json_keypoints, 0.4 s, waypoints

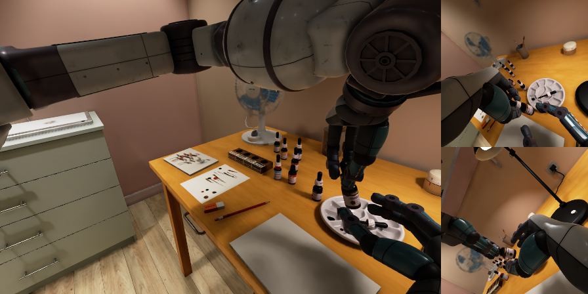R 659 -159 145, 35 94 -1, 94 -35 0, 48, tips 22 24 153, 34 93 154, 9 92 154. L 669 -112 197, 1 2 -100, -69 -72 -2, 10, tips 22 -41 154, 34 -74 156, 9 -68 153. Base. Camera 306 -256 410, 50 77 -40, 82 -57 -7
{"right": {"points": [617.3, -271.7, 145.5, 627.3, -147.5, 144.4, 690.8, -171.0, 144.7], "thumb": [21.7, 24.4, 152.8], "index": [33.8, 92.8, 154.2], "middle": [8.8, 92.3, 154.2]}, "left": {"points": [667.3, -113.5, 316.8, 658.4, -122.4, 196.6, 679.1, -100.8, 197.1], "thumb": [22.2, -40.7, 153.6], "index": [34.3, -73.9, 155.5], "middle": [8.6, -68.2, 152.6]}, "base": [0.0, 0.0, 0.000]}

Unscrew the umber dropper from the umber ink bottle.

{"right": {"points": [617.2, -271.9, 144.7, 627.0, -147.5, 144.6, 691.0, -171.2, 144.8], "thumb": [21.9, 24.4, 152.9], "index": [33.8, 92.6, 154.2], "middle": [8.7, 91.8, 153.8]}, "left": {"points": [670.0, -125.3, 316.0, 660.9, -119.0, 196.1, 675.5, -105.3, 197.4], "thumb": [25.2, -49.7, 151.5], "index": [32.3, -64.0, 152.1], "middle": [8.6, -67.7, 152.6]}, "base": [0.0, -0.1, 0.000]}
